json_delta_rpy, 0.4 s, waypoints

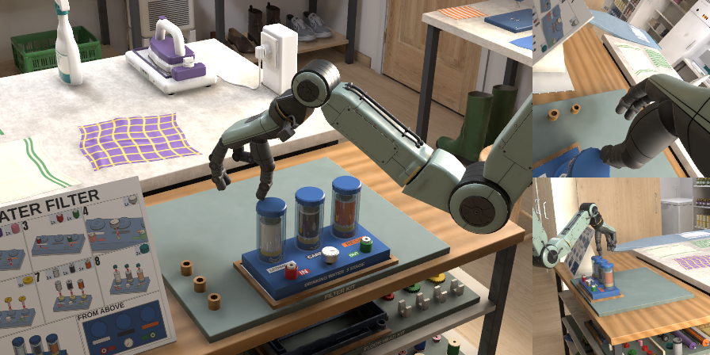R 555 359 193, 3 3 -100, 81 59 4, 62, tips 25 16 149, 31 97 150, 8 97 150, -13 48 80. Base. Camera -564 955 927, 75 -44 -49, -50 -87 0

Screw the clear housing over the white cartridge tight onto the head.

{"arm": {"position": {"x": -14.0, "y": -20.5, "z": -4.5}, "rotation": {"roll": 0.2, "pitch": -0.1, "yaw": 5.9}, "grip": 0.52, "thumb": {"thumb_x": -7.5, "thumb_y": 1.9, "thumb_z": -0.3}, "index": {"index_x": 0.0, "index_y": 0.2, "index_z": 0.0}, "middle": {"middle_x": 0.0, "middle_y": 0.1, "middle_z": 0.0}, "ring": {"ring_x": 0.0, "ring_y": 0.0, "ring_z": 0.1}}, "base": {"forward": 0.1, "left": 0.0, "turn_left": 0.0}}
